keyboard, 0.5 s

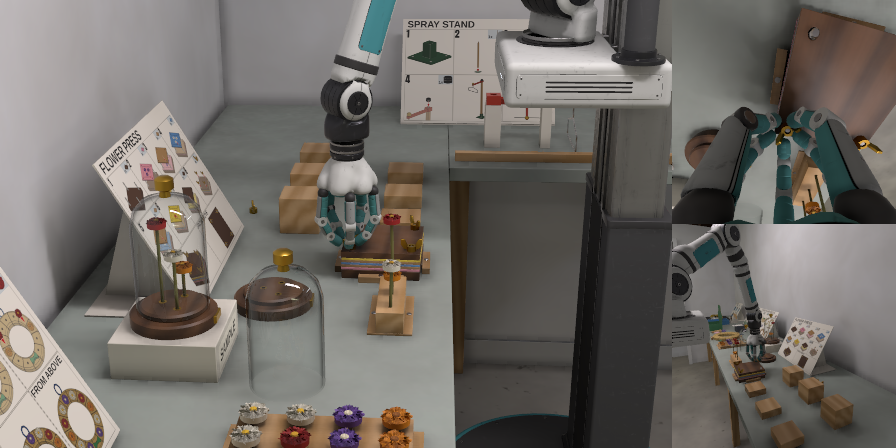R 12 656 1675, 0 100 0, 65 0 -76, 23, tips 0 -19 147, 19 -6 146, 11 16 147, -12 16 147, -18 -6 146. Base. Camera 730, -1 35 94, 100 1 0

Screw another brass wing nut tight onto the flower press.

> d4 w4 e56 x1 ring 0 -1 0
